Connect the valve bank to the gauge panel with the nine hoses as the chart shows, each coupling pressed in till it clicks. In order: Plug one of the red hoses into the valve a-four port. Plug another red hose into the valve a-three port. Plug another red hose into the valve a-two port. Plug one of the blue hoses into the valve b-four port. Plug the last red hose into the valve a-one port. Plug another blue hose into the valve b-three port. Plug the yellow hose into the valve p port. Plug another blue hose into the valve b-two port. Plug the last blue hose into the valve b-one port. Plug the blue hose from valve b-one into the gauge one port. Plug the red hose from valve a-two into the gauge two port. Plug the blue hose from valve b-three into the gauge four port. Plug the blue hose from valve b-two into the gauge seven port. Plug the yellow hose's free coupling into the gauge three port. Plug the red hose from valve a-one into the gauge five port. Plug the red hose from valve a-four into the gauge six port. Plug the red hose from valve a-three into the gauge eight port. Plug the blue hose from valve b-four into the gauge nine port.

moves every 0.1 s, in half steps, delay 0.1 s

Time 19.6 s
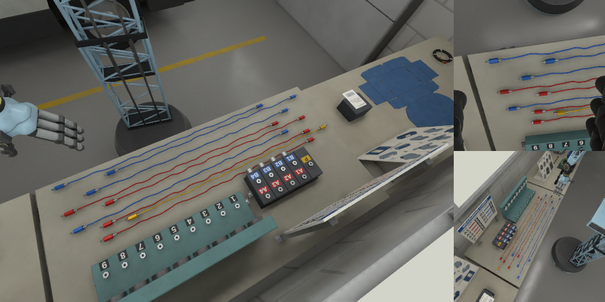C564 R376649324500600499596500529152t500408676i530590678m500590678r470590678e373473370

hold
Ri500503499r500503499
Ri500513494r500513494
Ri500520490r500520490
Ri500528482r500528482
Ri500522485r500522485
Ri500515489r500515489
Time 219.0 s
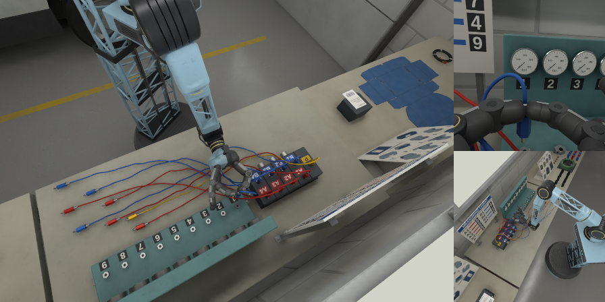C564 R524686297536500407407500464000t500483659i530594676m500505662r470594677e475573360

R508526484
R504518494
Rt500521485i500499501m500468473r500498500
R500504500t500518488i500494502m500473478r500494502
Rt500515491i500492503m500477483r500493503
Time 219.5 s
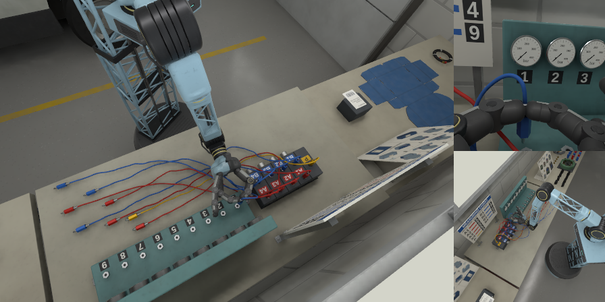C564 R525690295537500407407500463000t500483659i530593677m500505662r470592677e475577359

Rt500512493i500496501m500481487r500497501
Ri500502499r500501500
R498502498i500505498r500504498
R496508496
R494516494i500504499r500504498
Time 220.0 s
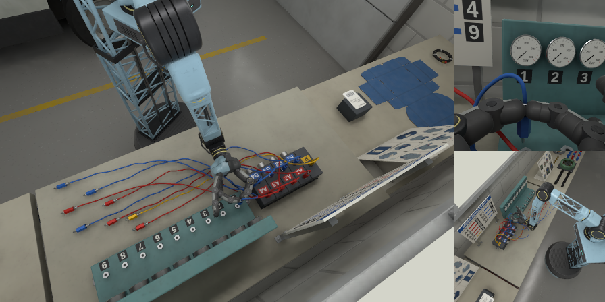C564 R524691295537501407407500463000t500483659i530592677m500505662r470591677e475577359

R494520494
R496520496500500498500
R498518498
R500520500
R500520500e512516502
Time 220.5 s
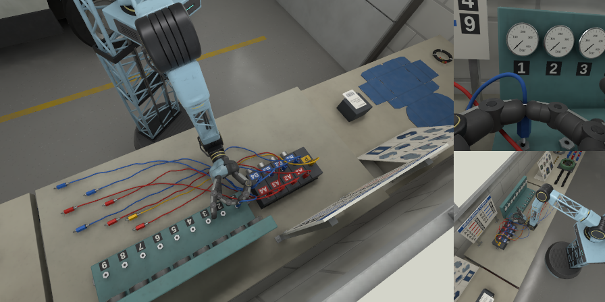C564 R524696294537500407407501463000t500483659i530594677m500505662r470593676e475582358

R500514500e510510502
R500508500t500515491m500478483r500501500e502504500
Rt500517489m500474480e502506500
Rt500519488m500471477
Rt500521486m500469473
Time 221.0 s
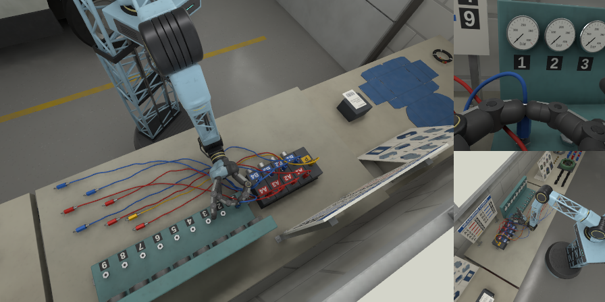C564 R524697294537500407407501463000t500483659i530594677m500505662r470595676e476584358

Rt500523484m500466470
R500504500t500524483m500465468
R500510500
R500516500
R500522500
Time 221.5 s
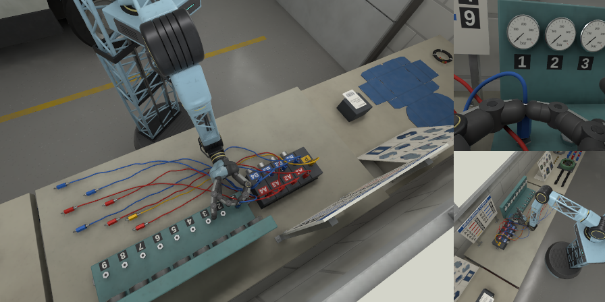C564 R524698294537500407407501463000t500484659i530594677m500505662r470595676e476585358

R500526500502500502500
R498524502
hold
hold
R500508500
R500502500
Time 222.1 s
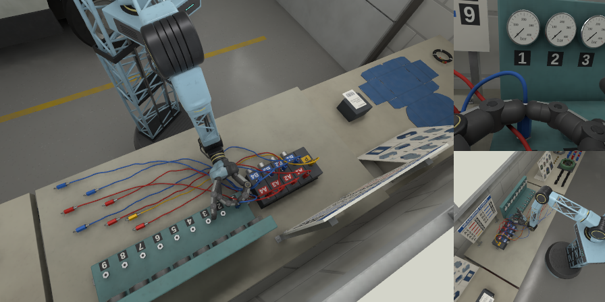C564 R524699294537500407407501463000t500484659i530594677m500505662r470595676e476585358

R500500500
R500498500
R500496500
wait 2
Rt500521485i500503498m500468471r500503499
Rt500510492i500515492m500486485r500514492
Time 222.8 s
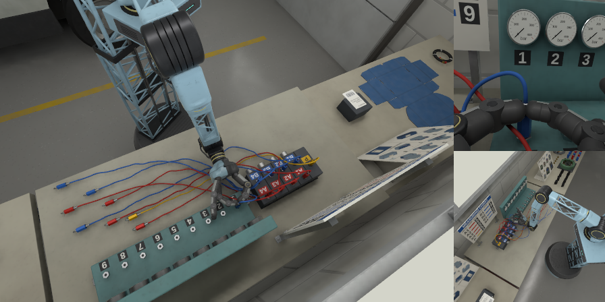C564 R524699294537501407407500463000t500484659i530595676m500505662r470595676e476585358

Rt500497499i500522487m500508496r500524486
Rt500492500i500521486m500516498r500521486
R498498500t500491501i500516489m500517499r500516489
Rt500491500i500511491m500513501r500509492
Rm500505501
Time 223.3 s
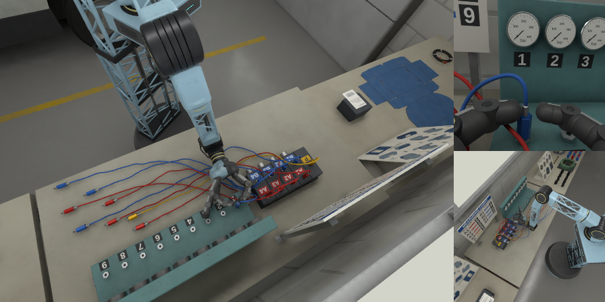C564 R524699294537501407407500463022t500476658i530623659m500522659r470622660e476584358

Rt500496500m500500501
R496500512t500498500i500505496
R490500528i500505496
R480498552
R471494574t500501500
